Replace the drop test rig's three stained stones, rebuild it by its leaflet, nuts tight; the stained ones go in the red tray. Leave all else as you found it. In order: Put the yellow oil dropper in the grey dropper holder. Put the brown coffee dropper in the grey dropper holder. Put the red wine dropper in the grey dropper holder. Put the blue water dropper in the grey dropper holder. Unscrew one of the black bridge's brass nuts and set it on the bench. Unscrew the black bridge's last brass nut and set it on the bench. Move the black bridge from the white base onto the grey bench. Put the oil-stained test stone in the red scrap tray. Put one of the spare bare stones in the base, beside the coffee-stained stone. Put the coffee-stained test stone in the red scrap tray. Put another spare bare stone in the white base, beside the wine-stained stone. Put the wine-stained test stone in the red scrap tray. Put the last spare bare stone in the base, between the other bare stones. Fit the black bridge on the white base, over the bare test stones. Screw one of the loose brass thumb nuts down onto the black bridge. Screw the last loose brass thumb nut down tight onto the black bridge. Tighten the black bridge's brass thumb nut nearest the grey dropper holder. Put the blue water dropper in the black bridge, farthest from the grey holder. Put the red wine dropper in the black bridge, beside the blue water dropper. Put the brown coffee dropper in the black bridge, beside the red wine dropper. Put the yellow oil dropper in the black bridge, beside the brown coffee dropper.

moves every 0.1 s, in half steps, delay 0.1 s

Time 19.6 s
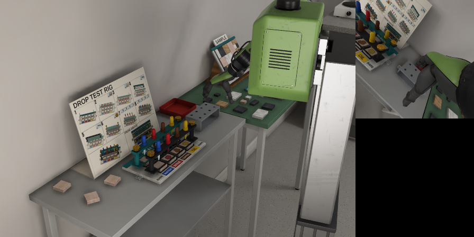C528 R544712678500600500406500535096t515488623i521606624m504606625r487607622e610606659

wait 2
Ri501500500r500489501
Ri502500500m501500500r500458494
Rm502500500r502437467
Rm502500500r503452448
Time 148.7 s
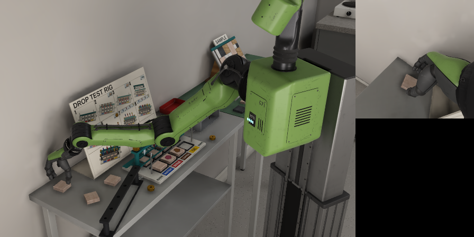C528 R393738574498600496413500550055t515511625i524582625m506582625r490541566e488696583

R502514502500498500500
R502530504
R502540502500496500500
R500534500500496500500
R500520500
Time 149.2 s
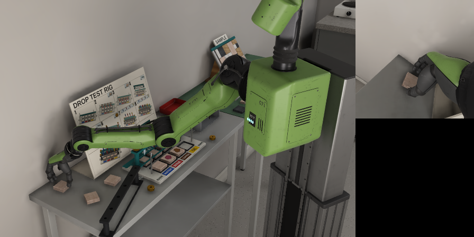C528 R393742575498600496412500548055t515511625i524582625m506582625r490541566e489697583

hold
hold
hold
Rt500505500i500495500m500495500
hold
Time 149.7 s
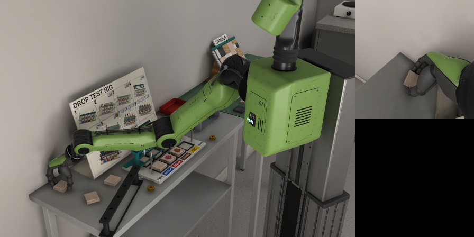C528 R393745575498600496412500547055t515512625i524582625m506582625r490541566e489697582

Rt500505500i500495500m500495500
Rt500504500i500495500m500495500
Rt500504500i500495500m500495500
Rt500504500i500495500m500495500
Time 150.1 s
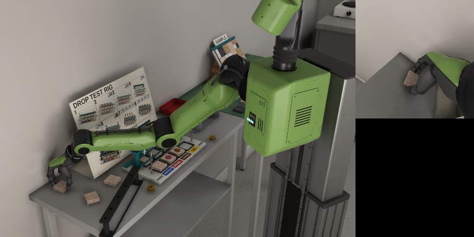C528 R393745575498600496412500547043t515517625i524575625m506575625r490541566e489697582

Ri499498500m500499500
Rt501510498i499496499m500497499r500500498
Rt501517497i499493499m500494498r500500497
Rt501518496i499492498m500493497
Rt501518496i499490498m500490497r500500497
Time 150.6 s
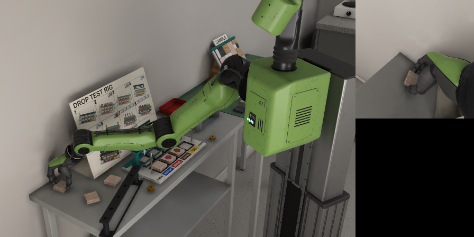C528 R393745575498600496412500547040t515519624i524573626m506574625r490541564e489697583

Rr500500497
Rr500500497
Rr500500497
hold
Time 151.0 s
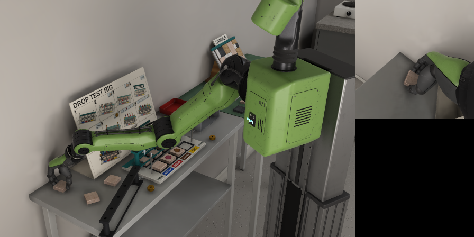C528 R393745575498600496412500547039t515519624i524573625m506573625r490541560e489697583

R500484500r500501497
R500458500500504500500
R509434490500506500500
R523424477r499501499
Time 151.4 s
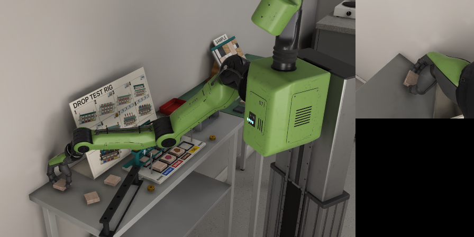C528 R393742575498600496412500548039t515519624i524573625m506573625r490541557e489697583

R538424462502498500500
R549428453502490498500
R553434445502486498500
R555438443502484498500
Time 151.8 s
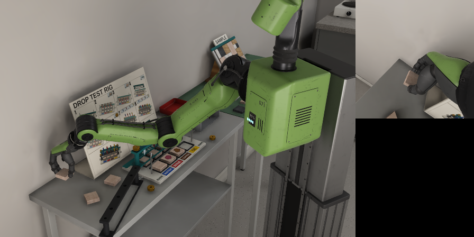C528 R400726569498600497412500547039t515519624i524573625m506573625r489542556e490698584

R555438443502482498500
R555436443502480496500
R551440447502478496500
R543448452502480498500
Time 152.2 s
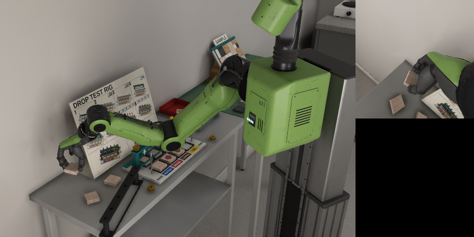C528 R412714558499600499407499537039t515519624i524573625m506573625r489542556e492700582

R530464468502486498500
R515484483
hold
hold
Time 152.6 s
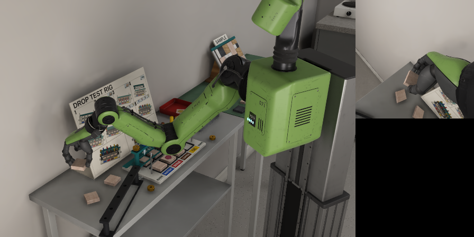C528 R418706551500600500404500527039t515519624i524573625m506573625r489542556e492701578

R500500498500500500500
R500498498 B499500496
B496500485
B491500467
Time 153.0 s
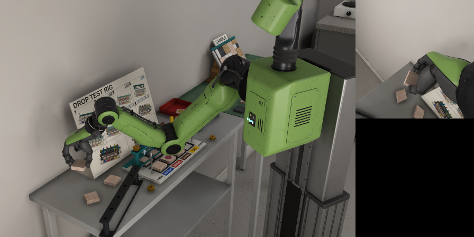C528 R418706551500600500404500527039t515519624i524573625m506573625r489542556e492701578

R502500504 B486501449
R504498506 B482501437
B480501430
R504498500 B480501429
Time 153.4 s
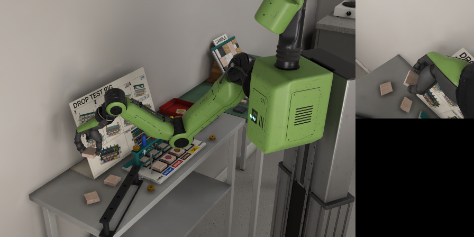C528 R426706574500600500408500539039t515519624i524573625m506573625r489542556e503701591

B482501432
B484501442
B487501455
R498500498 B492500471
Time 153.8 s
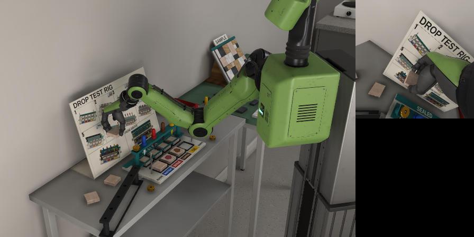C528 R443706606500600500417500556039t515519624i524573625m506573625r489542556e521701608

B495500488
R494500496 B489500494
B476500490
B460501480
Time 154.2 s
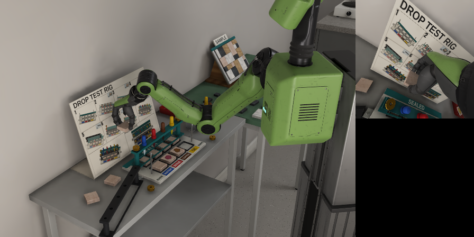C528 R449707614500600500420500560039t515519624i524573625m506573625r489542556e529701612

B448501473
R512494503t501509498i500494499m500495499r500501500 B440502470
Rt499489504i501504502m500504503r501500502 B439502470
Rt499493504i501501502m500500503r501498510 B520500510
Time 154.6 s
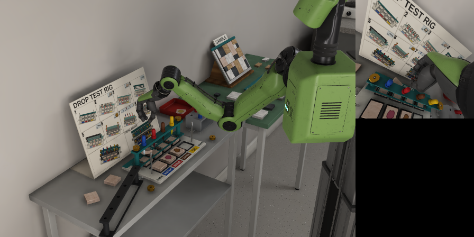C528 R475706626500600500424500566011t516537621i523563624m506563622r489543556e553701618

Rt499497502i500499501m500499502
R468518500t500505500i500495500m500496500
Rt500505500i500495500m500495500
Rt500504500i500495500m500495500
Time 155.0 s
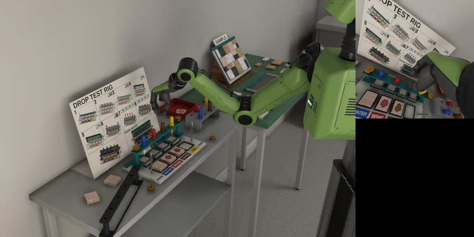C528 R478701626497600499423498564017t515531624i524562625m506563625r490541565e546700616

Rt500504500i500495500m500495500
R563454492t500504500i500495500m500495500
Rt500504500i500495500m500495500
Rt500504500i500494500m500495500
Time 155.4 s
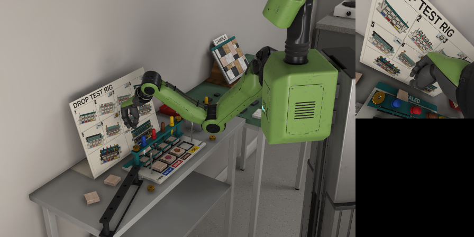C528 R457711622504600500424503565005t515537624i524556626m506557625r490541566e546702617

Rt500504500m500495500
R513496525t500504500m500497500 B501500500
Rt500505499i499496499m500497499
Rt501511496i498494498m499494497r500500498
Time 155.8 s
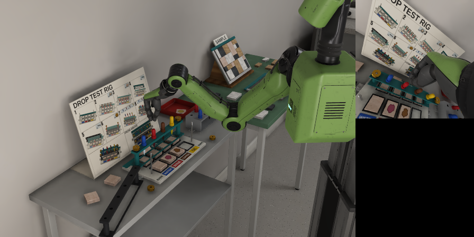C528 R476702623497600500424497564000t515541625i524551626m506551626r490541566e548702617

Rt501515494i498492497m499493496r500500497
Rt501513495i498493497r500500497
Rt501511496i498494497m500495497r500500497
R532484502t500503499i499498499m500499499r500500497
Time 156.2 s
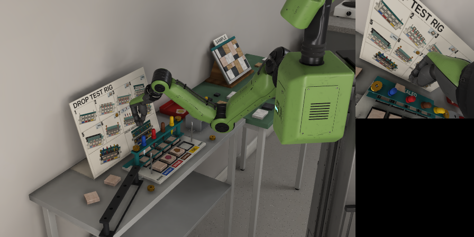C528 R463708623502600500423501564000t515543624i524550625m506549625r490541563e545701617

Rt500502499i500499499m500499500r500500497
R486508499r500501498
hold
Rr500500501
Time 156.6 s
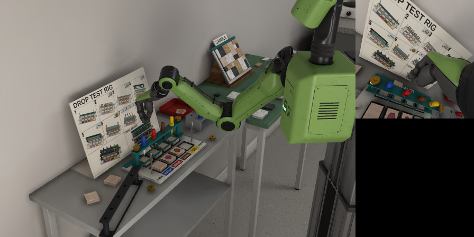C528 R468706623500600500424500564000t515542624i524551625m506550625r490541559e546701617

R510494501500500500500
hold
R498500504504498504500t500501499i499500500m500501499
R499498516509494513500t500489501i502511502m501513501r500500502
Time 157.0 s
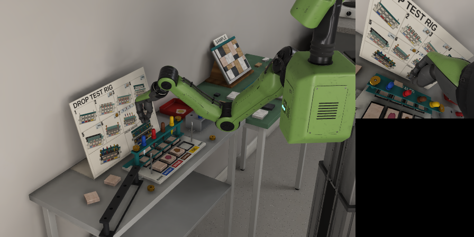C528 R468706624500600500424500564000t515542624i524551625m506550625r490541560e546701617

R510492527517492519500t500475502i501525502m501521501r500499505
R520488531521488523500t500471501i500529500m500529500r500499505
R526490532523486525500
R530494532525484525500
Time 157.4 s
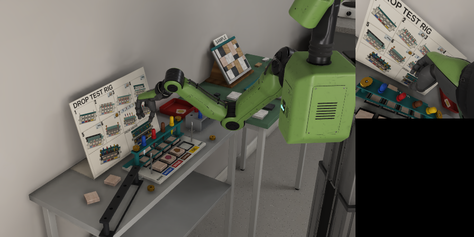C528 R469705628489599510421485559037t515520626i525574627m507572626r490540565e554703623

R534496530525482523500
R537496526523480523500
R535496520521478521500
R529496514517474517500
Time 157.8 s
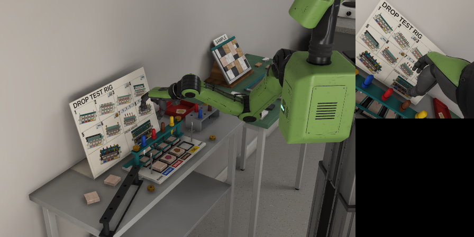C528 R475703635470592524419462545057t515511625i524583626m506583625r490540566e572700638

R522498509515470515500
R514500505511466511500
R508500502510464507500
R504500500506462502500
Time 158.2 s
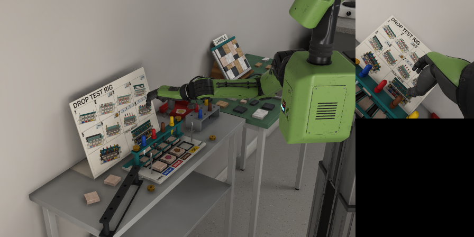C528 R479702638455585526417449522057t515511625i524583626m506583625r490540566e587684655

R498500500504462496500
R492502500502462492500
R488502499501464490500
R488500499501464488500
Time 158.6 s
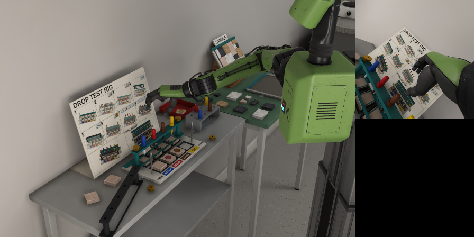C528 R479702638450585516414450498057t515511625i524583626m506583625r490540566e587658667

R488500499501464484500
R490500499501466482500
R494500498501468482500
R498502496499468480500
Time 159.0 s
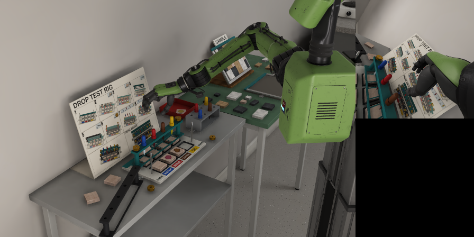C528 R477703637456590505412459475057t515511625i524583626m506583625r490540566e579637669

R502504496499468480500
R508506496499468478500
R514508495499470478500
R518510493499470476500
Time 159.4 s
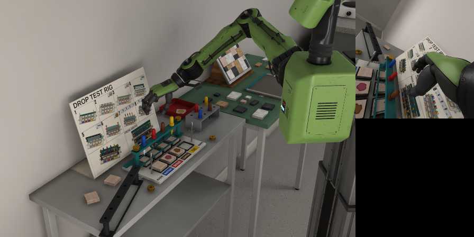C528 R478704636469595496415471456057t515511625i524583626m506583625r490540566e570624666

R525510491497472476500
R529510490497472476500
R533510490495472476500
R535510492495472476500
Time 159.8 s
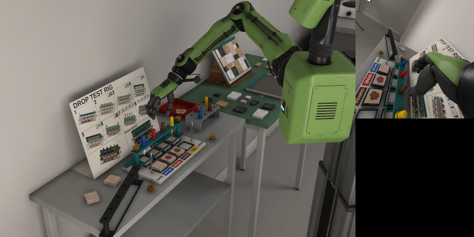C528 R483706634487599490422484439057t515511625i524583626m506583625r490540566e562617662

R537508492495474476500
R535506492495476476500
R526502496497482482500
R514500497
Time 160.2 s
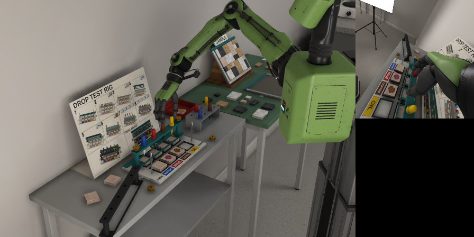C528 R491708632506599486433494426057t515511625i524583626m506583625r490540566e555614659

hold
hold
hold
hold
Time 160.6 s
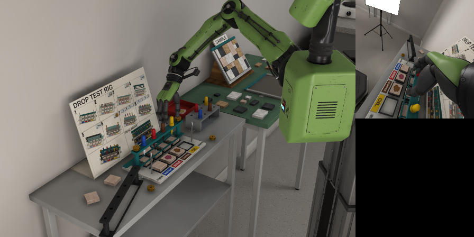C528 R493708632510598486436496423057t515511625i524583626m506583625r490540566e554613658

B501500500
B509500503
B523500507
B539500511
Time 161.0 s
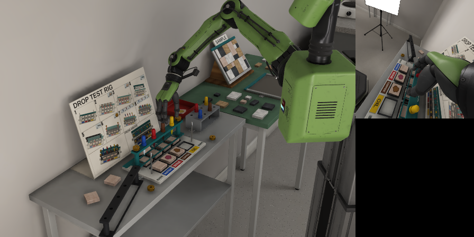C528 R491708631510599486436495423057t515511625i524583626m506583625r490540566e552613658

B548501514
B550501515
B542500512
B528500506
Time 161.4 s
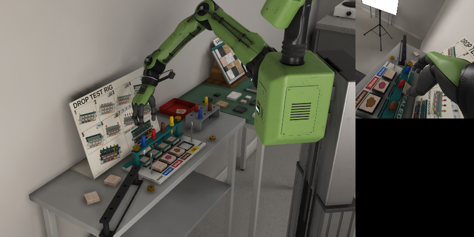C528 R467709625511598486440496420057t515511625i524583626m506583625r490540566e530613654

hold
hold
hold
hold
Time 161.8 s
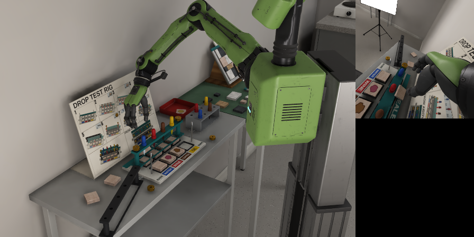C528 R463708624511598486440496420057t515511625i524583626m506583625r490540566e522613653

hold
R496502500
hold
hold
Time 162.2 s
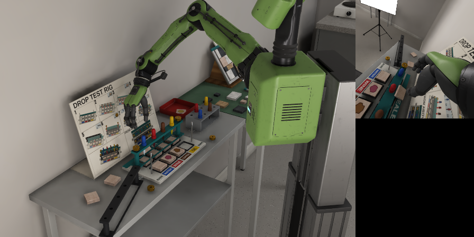C528 R462708624511598487440496420057t515511625i524583626m506583625r490540566e522613653

R504500502498502498500
R502500506
R502500506498502498500
hold
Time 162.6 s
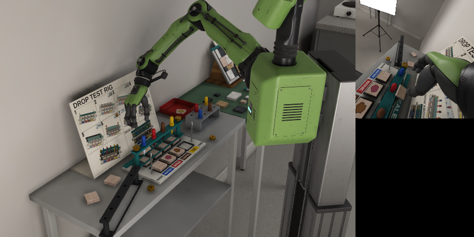C528 R463708625512598485439496421057t515511625i524583626m506583625r490540566e523614653

hold
hold
hold
hold
hold
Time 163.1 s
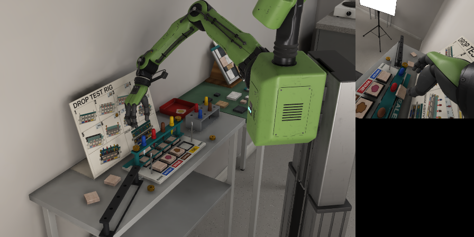C528 R463708625512598485439495421057t515511625i524583626m506583625r490540566e523614653

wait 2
R500502500
R500512500e500514500
R500528500e500528500
R500542500e500542500
